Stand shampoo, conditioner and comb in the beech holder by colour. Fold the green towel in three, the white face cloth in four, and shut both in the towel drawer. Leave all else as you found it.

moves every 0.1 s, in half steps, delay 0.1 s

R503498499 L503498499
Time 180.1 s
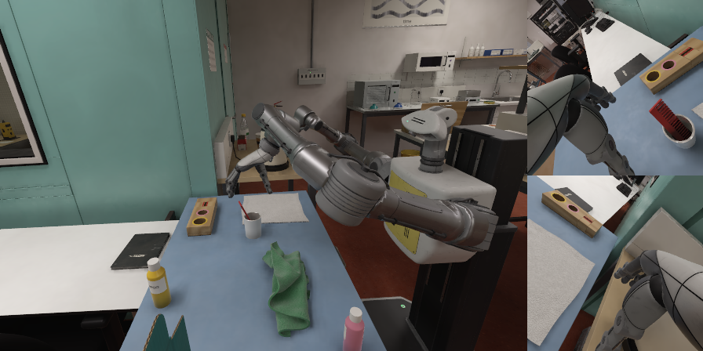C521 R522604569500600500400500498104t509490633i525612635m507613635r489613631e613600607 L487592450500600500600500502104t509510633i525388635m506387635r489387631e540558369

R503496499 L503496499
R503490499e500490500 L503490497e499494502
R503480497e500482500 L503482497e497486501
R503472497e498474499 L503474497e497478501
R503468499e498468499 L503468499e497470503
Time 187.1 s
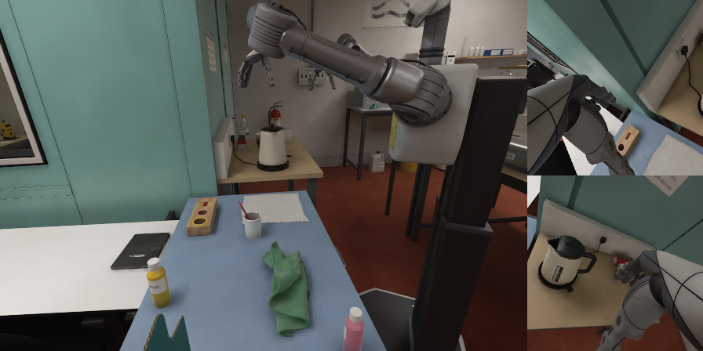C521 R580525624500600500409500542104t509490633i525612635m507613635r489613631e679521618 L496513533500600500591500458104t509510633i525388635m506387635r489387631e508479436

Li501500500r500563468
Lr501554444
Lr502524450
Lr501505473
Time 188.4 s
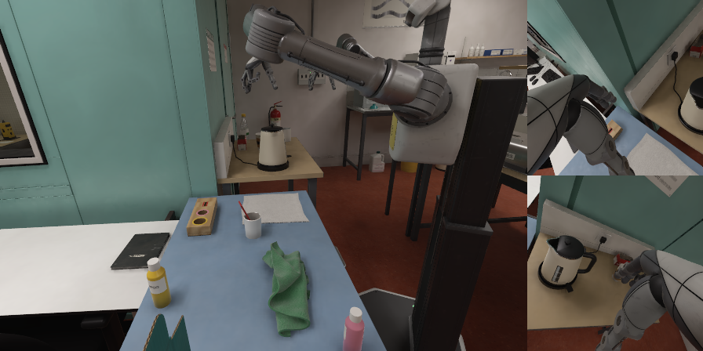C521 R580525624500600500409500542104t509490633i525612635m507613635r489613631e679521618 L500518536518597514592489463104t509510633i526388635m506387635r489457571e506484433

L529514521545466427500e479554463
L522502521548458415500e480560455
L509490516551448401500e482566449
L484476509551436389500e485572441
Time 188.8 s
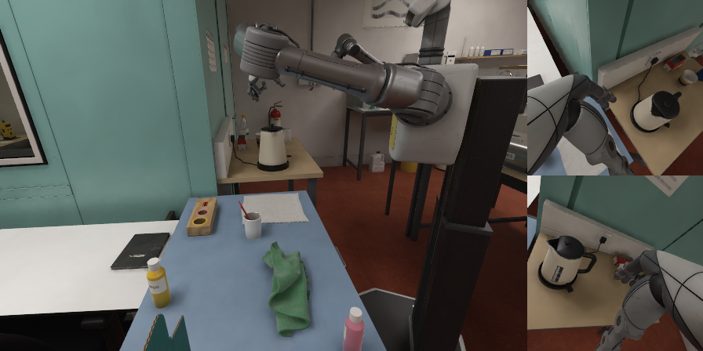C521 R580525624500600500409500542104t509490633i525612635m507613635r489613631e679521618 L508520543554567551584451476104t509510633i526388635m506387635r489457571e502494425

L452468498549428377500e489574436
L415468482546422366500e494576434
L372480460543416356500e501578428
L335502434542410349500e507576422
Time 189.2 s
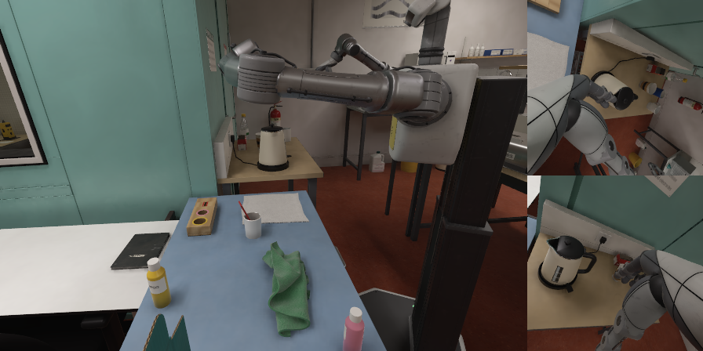C521 R580525623500600500409500542104t509490633i525612635m507613635r489613631e679521618 L497511545540492591524405481104t509510633i526388635m506387635r489457571e500508411

L307532405544406344500e513574422
L294566370548404345500e520568420
L297598337551402348500e524560422
L316620310552400355500e529550425
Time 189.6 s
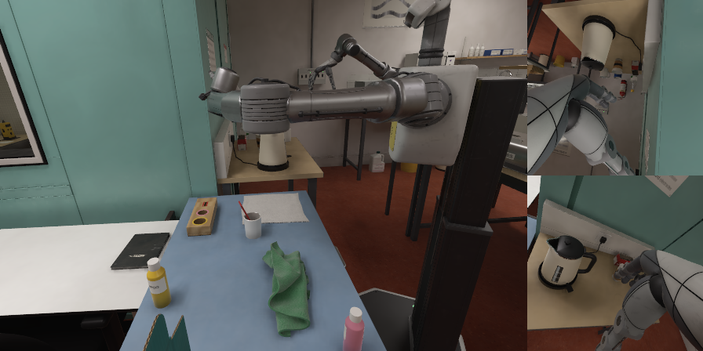C521 R580525624500600500409500542104t509490633i525612635m507613635r489613631e679522618 L453517526444472578447439441104t509510633i526388635m506387635r489457571e503521393

L345636289555398365500
L379638276559396377500
L415636271561394390500e536522436
L449632277558394404500e536512443
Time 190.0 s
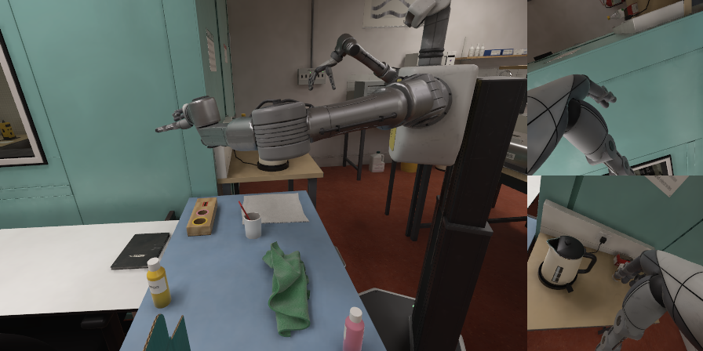C521 R580525623500600500409500542104t509490633i525612635m507613635r489613631e679522618 L416547480410539518489518402104t509510633i526388635m506387635r489457571e510529376

L478618290553396417500e535508449
L504606306549402430500e534504453
L523592325542406443500e532500458
L534578346535414451500
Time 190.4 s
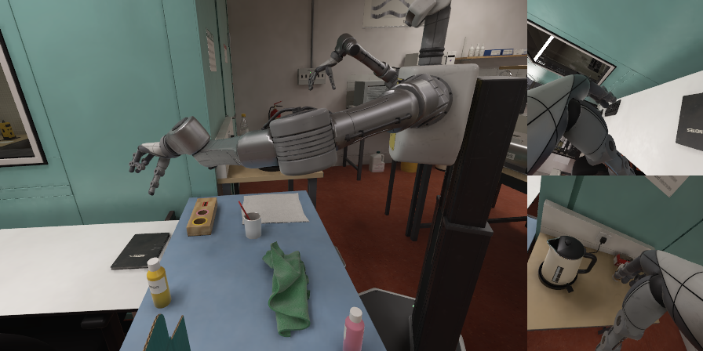C521 R580525623500600500409500542104t509490633i525612635m507613635r489613631e679522618 L410573438447584491566534433104t509510633i526388635m506387635r489457571e518531364

L541564370528424459500
L543552392520434467500
L539540414516444474500
L534528436511456481500
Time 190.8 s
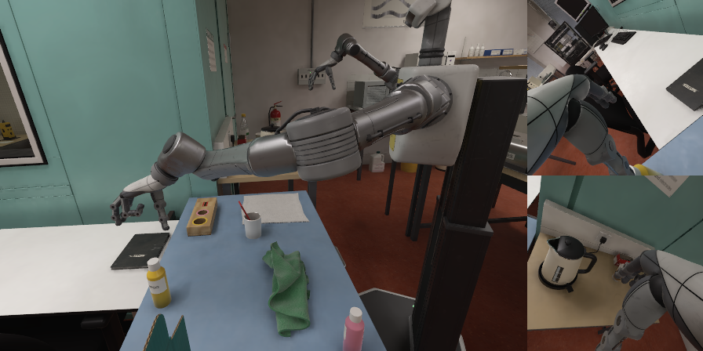C521 R580525623500600500409500542104t509490633i525612635m507613635r489613631e679522618 L419592404488599496599512498104t509510633i526388635m506387635r489457571e524530356

L525516456505470487500
L515508476501484492500
hold
hold
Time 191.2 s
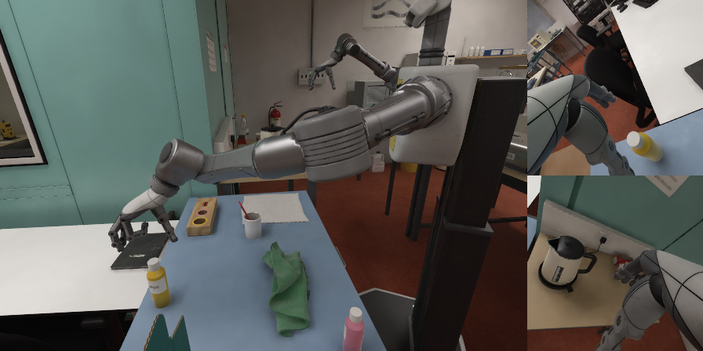C521 R580525623500600500409500542104t509490633i525612635m507613635r489613631e679521618 L425597394499600500598501521104t509510633i526388635m506387635r489457571e526529354

L502496501500500500500
hold
R501500492500496500500 L503504499t501496501i500503501m500502500
R486508467499484502500 L501528498t501493501i500506501m500506500
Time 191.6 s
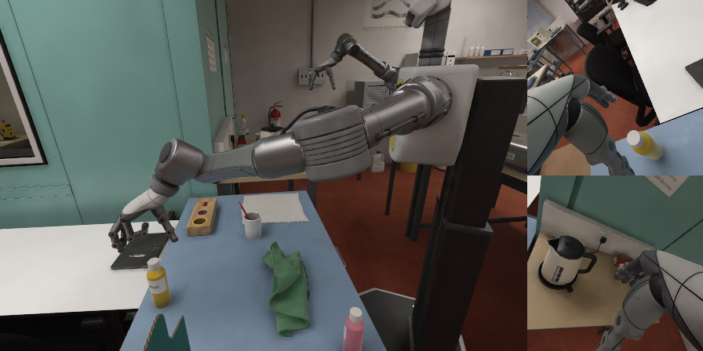C521 R580525623500600500409500542104t509490633i525612635m507613635r489613631e679521618 L425597394500600500597500522104t509510633i526388635m506387635r489457571e526529354

R471514445499472504500 L501550498t502490500i500509500m500509500
R466516435499466504500 L501560498t502490500i500510500m500510500
R467516433499464504500 L501560498t502490500i500509499m500510500
R466516435498464506500 L501556498t502490500i500510500m500511500e493532514
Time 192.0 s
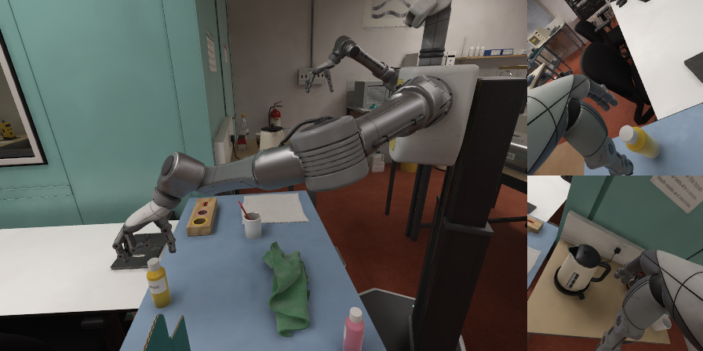C521 R574528613499600499403499525104t509490633i525612635m506613635r489613631e676521619 L425606394501600500597499522086t510499634i526398636m506396635r489457571e525535355

R466516435498464506500 L503556499t501496500i500510500m500511500e493528514
R467516433498464506500 L504554501t501496500i500505500m500505500
R466518435498464506500 L502546501t500499500i499500500m501500500
R466516435498464506500 L503526499t500490500i500503500m500503500r500500499
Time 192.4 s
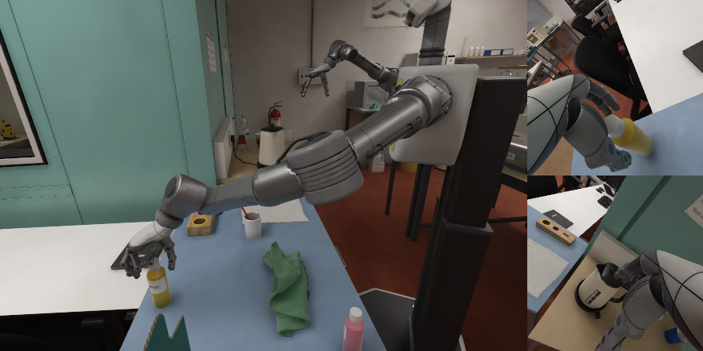C521 R566532599496600498400496498104t509490633i525612635m506613635r489613631e670521621 L425619394500600500598500522066t512491634i526409636m506409635r489457571e525541358

R466516435496464505500 L503506499t500499500i500502500m500502500r500500501
R467516433496464505500 Lt500497500r500500501
R466516435498464506500 Lt500502500
R466516435498464506500e425544503
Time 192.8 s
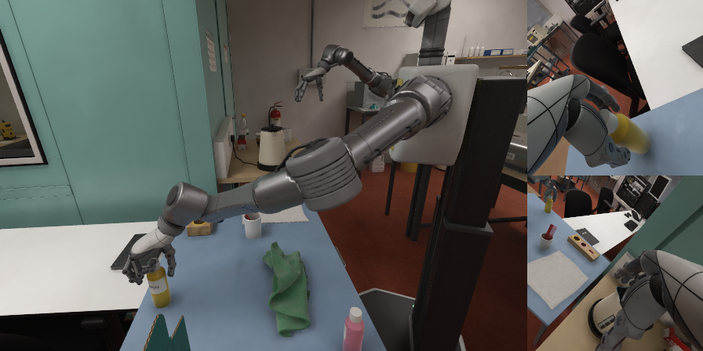C521 R559535586495600496403494475104t509490633i525612635m506613635r489613631e658527623 L425623394500600500597500522060t513486634i525411635m507410635r489457571e525543358

R464516434498464506500e422544499
R464518434498464506500e419540494
R466518435498466506500e421540490
R466516435498466506500
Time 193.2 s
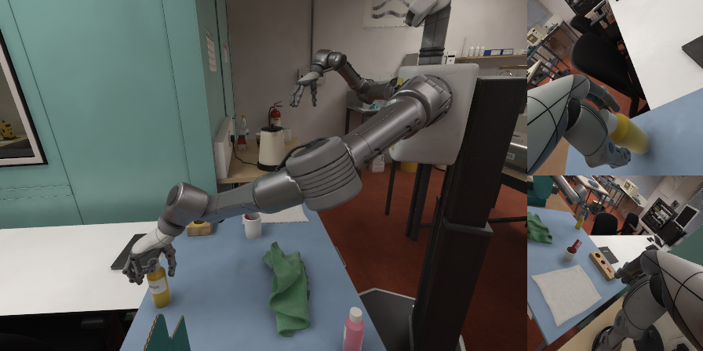C521 R549540570493600493416490446104t509490633i525612635m506613635r489613631e641535623 L425623394500600500597500522061t512487634i525411635m507410635r489457572e525543358

R468516435499464504500
R468516435497464503500
R470514442496470505500
R484506467499482504500
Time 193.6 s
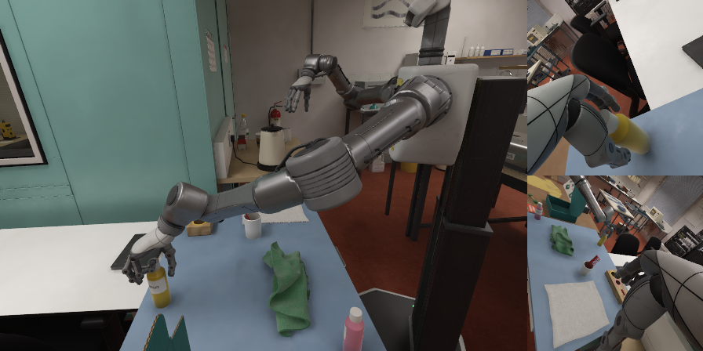C521 R541544555493599490434488426104t509490633i525612635m506613635r489613631e624541620 L425623394500600500597500522061t512487634i525411635m507410635r489457572e525543358

R499500491
hold
hold
hold
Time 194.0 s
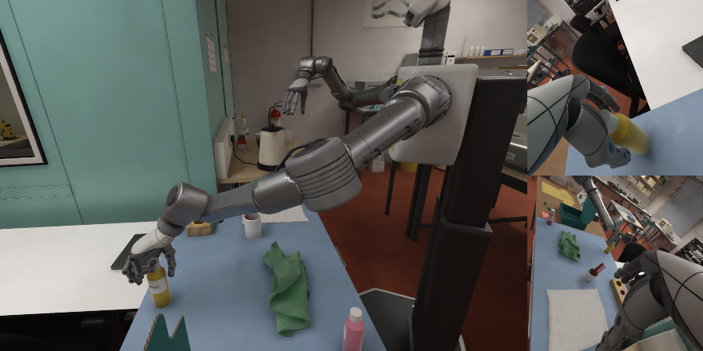C521 R538545551492599489440487421104t509490633i525612635m506613635r489613631e619543618 L424623394500600500597500522061t512487634i525411635m507410635r489457572e525543358

hold
hold
R504498501 L504496501
R506498502
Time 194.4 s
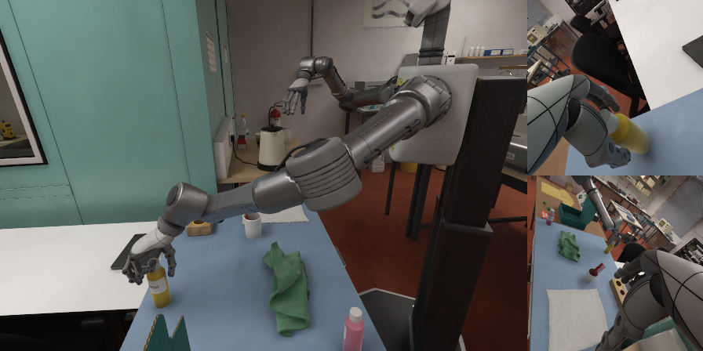C521 R538545551492599489440486421104t509490633i525612635m506613635r489613631e619543618 L424623394500600500597500522061t512487634i525411635m507410635r489457572e525543358

hold
hold
hold
Lt501496500i500504500m500504500
Lt501495500i500505500m500505500
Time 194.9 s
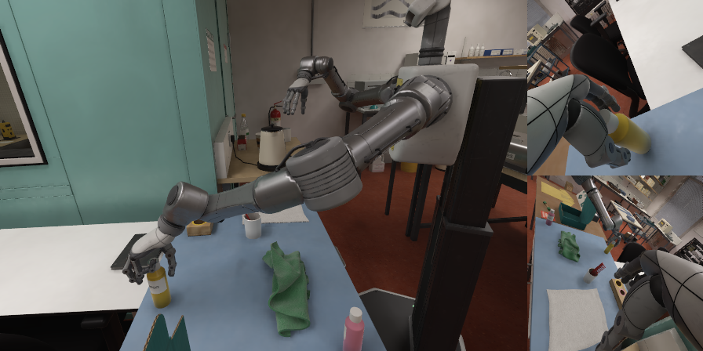C521 R539545551492599489440486421104t509490633i525612635m506613635r489613631e619543618 L425623394500600500597500522061t512487634i525411635m507410635r489457572e525543358

R504498501 Li500505500m500505500
Lt501496500i500505500m500505500
Lt501496500i500505500m500505500
Li500505500m500505500
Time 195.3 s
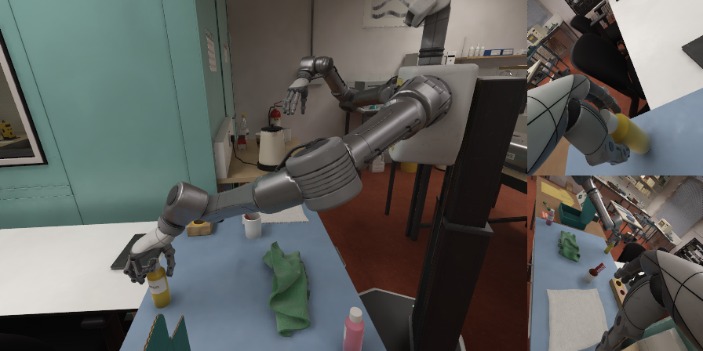C521 R539545551492599489440486421104t509490633i525612635m506613635r489613631e619543618 L425623394500600500597500522050t513483634i525417636m507416635r489457572e525543358

Lt501496500i500505500m500505500
Lt501496500i500505500m500505500
Lt500501500i500505500m500505500
Lt500499500i500501500m500501500
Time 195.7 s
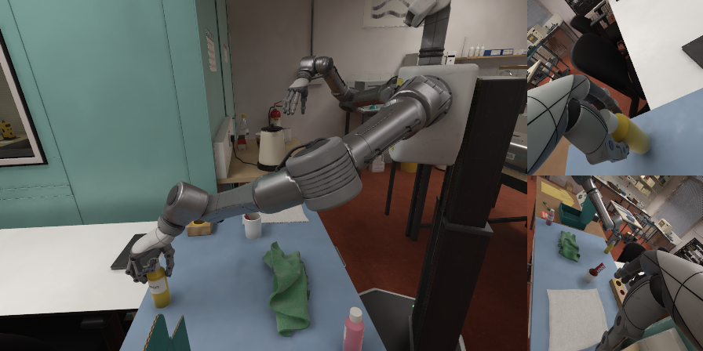C521 R539545551492599489440486421104t509490633i525612635m506613635r489613631e619543618 L425623394500600500597500522041t514480634i526422636m507422635r489457572e525543358

Lt501490499i499504499m500503499r500500498
Lt502480496i499507498m500506497r500500497
Lt502477495i499511498m500509497r500500497
Lt502478495m500509497r500500497
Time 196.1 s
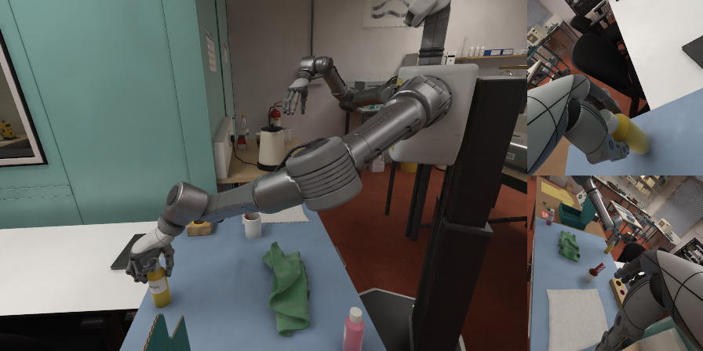C521 R539545551492599489440486421104t509490633i525612635m506613635r489613631e619543618 L425623394500600500597500522039t514479634i525423636m507423635r489457570e525543358

Lt502478495i499513497m500511497r500500497
Lt502478495r500500497
Lt502478495r500499497
Lt502478495i498512497r500499497
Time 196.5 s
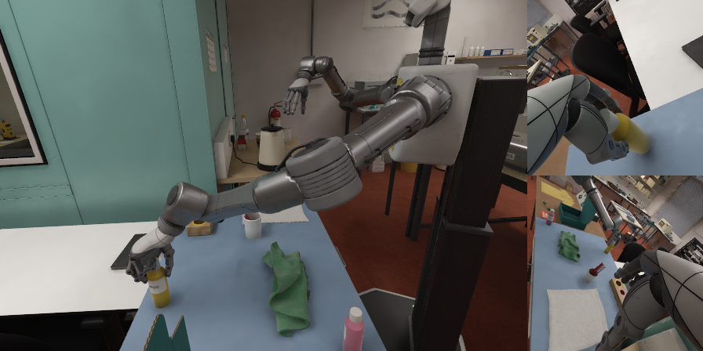C521 R539545551492599489440486421104t509490633i525612635m506613635r489613631e619543618 L425623394500600500597500522038t514478634i526423636m507424635r489457567e525543358

Lt502477495r500499497
Lt502477495r500499497
Lt502477495
L504496501t502477495r500499498
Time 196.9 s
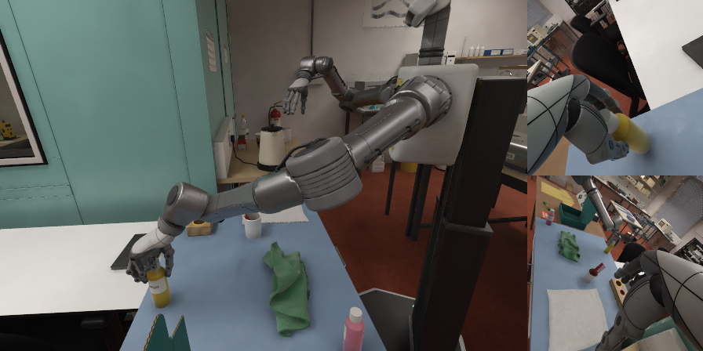C521 R539545551492599489440486421104t509490633i525612635m506613635r489613631e619543618 L425623394500600500597500522038t514478634i526424636m507424635r489455562e525543358

Lt502477495r500499499
L504496501t502477495r500499499
Lt502477495
Lt502477495
L502486501t502477495
L502452501t502477495
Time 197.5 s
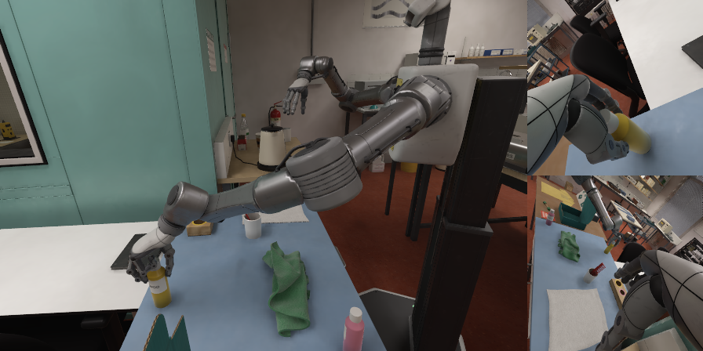C521 R539545551492599489440486421104t509490633i525612635m506613635r489613631e619543618 L425623394500600500597500522038t514478634i526424636m507424635r489454560e525543358

L502420505t502477495
L504418523500502500500t502477495
L508436543500506500500t502477495
L508462571500510500500t502477494
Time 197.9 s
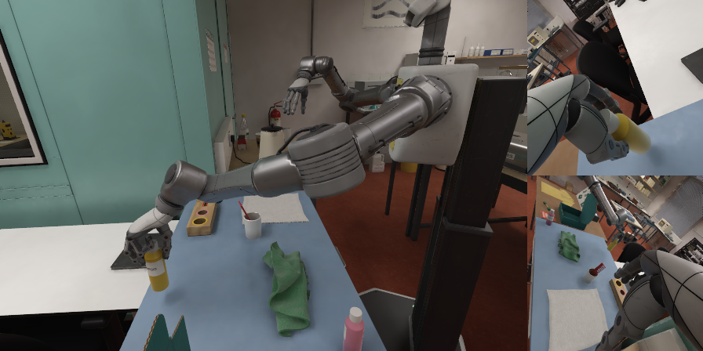C521 R539545551492599489440486421104t509490633i525612635m506613635r489613631e619543618 L425608397500600500598500521038t514478634i526424636m507424635r489454560e525536356

L508482590500512500500t502477494
L508494601500512500500t502477495m500510497e471516539
L511498604500512500500t502478495e467518545
L513496605500512500500t502478495e468520548
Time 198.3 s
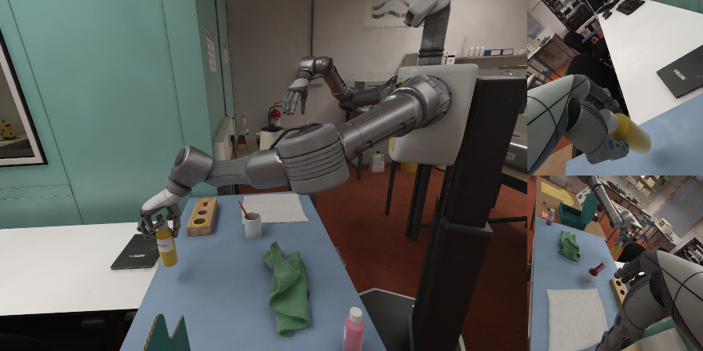C521 R538545551492599489440487421104t509490633i525612635m506613635r489613631e619543618 L427606417500600500599500512038t514478634i526424636m507424635r489454560e521537361

L513496605500514500500t502477495
L511496604500514500500t502477495
L511498604500514500500t502477495
L511498604500512500500t502477495
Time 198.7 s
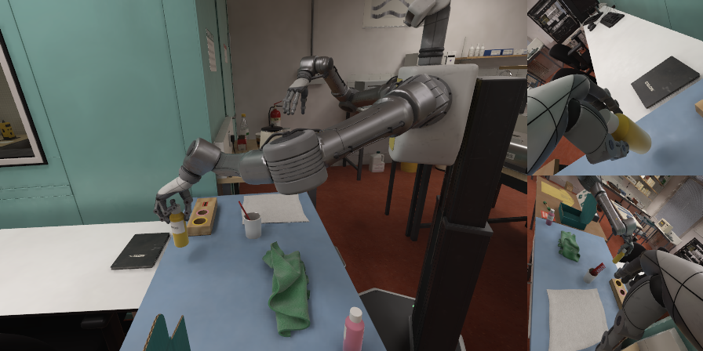C521 R539545551492599489440486421104t509490633i525612635m506613635r489613631e619543618 L429606437500600500600500504038t514478634i526424636m507424635r489454560e515542371

L511498604502512501500t502477495
L511496604502514501500t503477495e470514570
L512496602500514500500t503477494e471510575
L513498607500514500500t503477494e476514578
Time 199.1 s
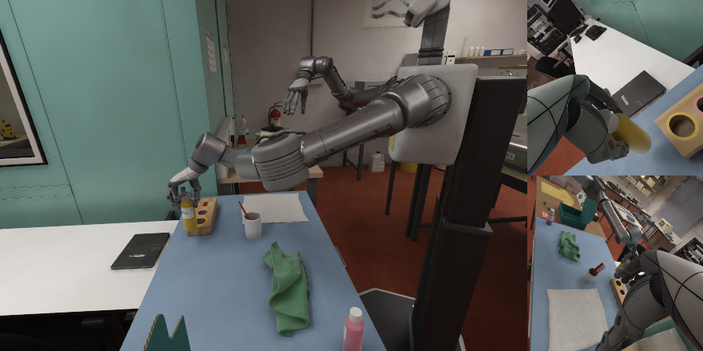C521 R539545551492599489440487421104t509490633i525612635m506613635r489613631e619543618 L431606463500600500600500492038t514478634i526424636m507424635r489454560e509546385

L512504602502512501500t503477495e480518578
L508512571502508501500t503478495e490520558
L506518536499506502500t503478495e495516537
L504510512t503478494
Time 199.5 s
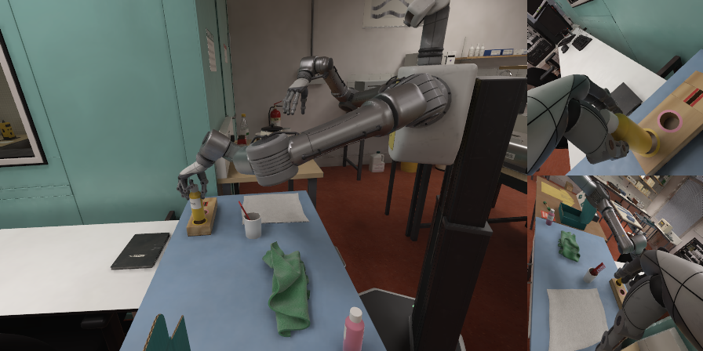C521 R539545552492599489440486421104t509490633i525612635m506613635r489613631e619543618 L433609482501600500599499485038t514478634i526424636m507424635r489454560e505549400

L504500501502500501500t503478494
L503498497t503478495
Lt503478495
Lt503478495
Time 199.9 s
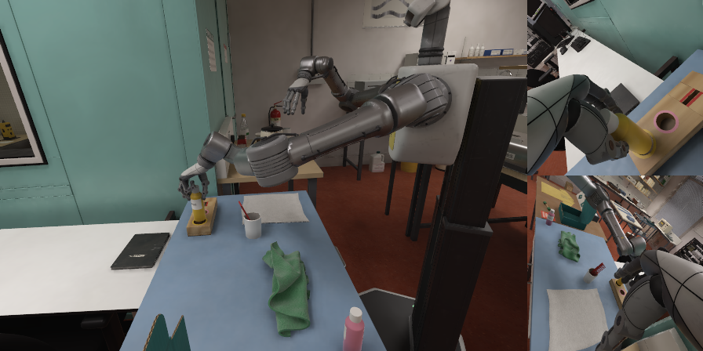C521 R539545551492599489440486421104t509490633i525612635m506613635r489613631e619543618 L433610483500600500599500484038t514478634i526424636m507424635r489454560e505550401

Lt503477495
L501496496t503477495
hold
hold
L503498499
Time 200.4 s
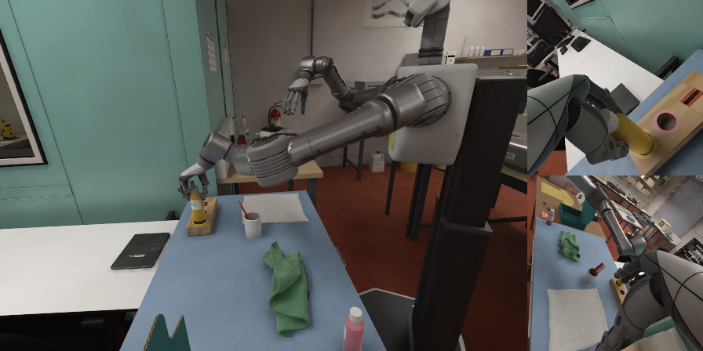C521 R539545551492599489440486421104t509490633i525612635m506613635r489613631e619543618 L433610482500600500599500484038t514478634i526424636m507424635r489454560e505550401

hold
hold
L503500499
L502506501
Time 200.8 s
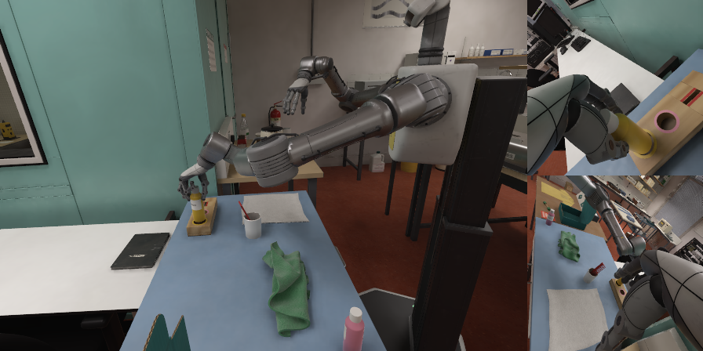C521 R539545551492599489440486421104t509490633i525612635m506613635r489613631e619543618 L433610482500600500599500484038t514478634i526424636m507424635r489454560e505551401

L502510501
L503512499
L503518499
L503524499
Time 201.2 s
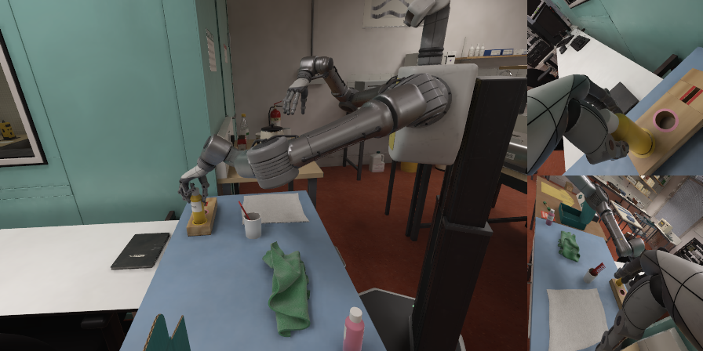C521 R539545551492599489440486421104t509490633i525612635m506613635r489613631e619543618 L433613482500600500599500484038t514478634i526424636m507424635r489454560e505552401

L503528499
L503532499
L503522499
hold
